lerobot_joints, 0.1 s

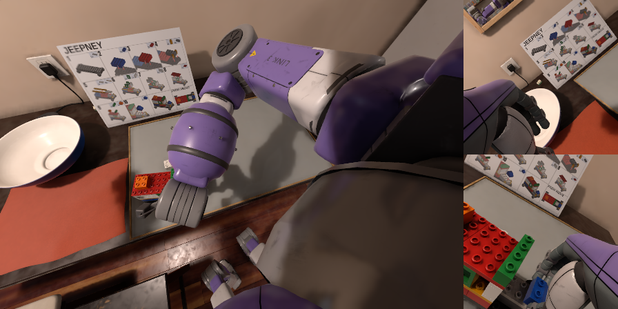R joints 103 18 -119 133 42 -111 156, 330 -62 87, 2 1 -100, 83 -56 1, 26, tips 15 26 124, 24 68 125, 7 67 125, -10 43 56. L joints 103 73 -62 105 90 -69 1, 516 302 318, 0 0 -100, -87 50 0, 24, tips 15 -27 124, 24 -67 126, 7 -66 125, -10 -40 66. Torso joints 432. Base. Head -41 61. Camera 135 -43 547, 37 -32 -87, -66 -75 0
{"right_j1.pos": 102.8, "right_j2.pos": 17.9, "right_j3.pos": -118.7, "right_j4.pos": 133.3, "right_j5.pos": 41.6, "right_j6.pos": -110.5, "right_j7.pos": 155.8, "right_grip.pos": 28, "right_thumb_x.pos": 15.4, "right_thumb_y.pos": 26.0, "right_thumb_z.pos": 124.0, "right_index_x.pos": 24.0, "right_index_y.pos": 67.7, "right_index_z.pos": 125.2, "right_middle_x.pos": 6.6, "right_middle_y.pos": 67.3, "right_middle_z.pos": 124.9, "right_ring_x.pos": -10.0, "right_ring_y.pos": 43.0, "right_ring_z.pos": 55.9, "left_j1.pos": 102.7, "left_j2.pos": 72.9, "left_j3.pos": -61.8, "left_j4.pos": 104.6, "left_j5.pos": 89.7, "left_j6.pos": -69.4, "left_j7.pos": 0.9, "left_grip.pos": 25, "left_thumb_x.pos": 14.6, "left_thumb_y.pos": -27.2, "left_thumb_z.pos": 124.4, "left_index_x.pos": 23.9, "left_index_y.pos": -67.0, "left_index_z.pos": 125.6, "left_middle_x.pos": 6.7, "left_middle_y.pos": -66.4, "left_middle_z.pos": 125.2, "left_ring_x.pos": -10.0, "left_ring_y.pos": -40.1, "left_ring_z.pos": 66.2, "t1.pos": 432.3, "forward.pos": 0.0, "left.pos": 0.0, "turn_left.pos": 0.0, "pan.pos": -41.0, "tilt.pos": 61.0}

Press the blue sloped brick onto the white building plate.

{"right_j1.pos": 103.3, "right_j2.pos": 18.1, "right_j3.pos": -118.6, "right_j4.pos": 133.7, "right_j5.pos": 42.2, "right_j6.pos": -110.0, "right_j7.pos": 155.9, "right_grip.pos": 12, "right_thumb_x.pos": 16.4, "right_thumb_y.pos": 41.0, "right_thumb_z.pos": 120.0, "right_index_x.pos": 23.0, "right_index_y.pos": 60.7, "right_index_z.pos": 123.2, "right_middle_x.pos": 5.6, "right_middle_y.pos": 59.3, "right_middle_z.pos": 122.9, "right_ring_x.pos": -10.0, "right_ring_y.pos": 43.0, "right_ring_z.pos": 55.9, "left_j1.pos": 102.7, "left_j2.pos": 72.9, "left_j3.pos": -61.8, "left_j4.pos": 104.6, "left_j5.pos": 89.7, "left_j6.pos": -69.4, "left_j7.pos": 0.9, "left_grip.pos": 25, "left_thumb_x.pos": 14.5, "left_thumb_y.pos": -27.3, "left_thumb_z.pos": 124.5, "left_index_x.pos": 23.9, "left_index_y.pos": -67.1, "left_index_z.pos": 125.6, "left_middle_x.pos": 7.3, "left_middle_y.pos": -67.0, "left_middle_z.pos": 125.2, "left_ring_x.pos": -10.0, "left_ring_y.pos": -40.1, "left_ring_z.pos": 66.2, "t1.pos": 432.2, "forward.pos": 0.1, "left.pos": 0.0, "turn_left.pos": 0.0, "pan.pos": -41.0, "tilt.pos": 61.0}
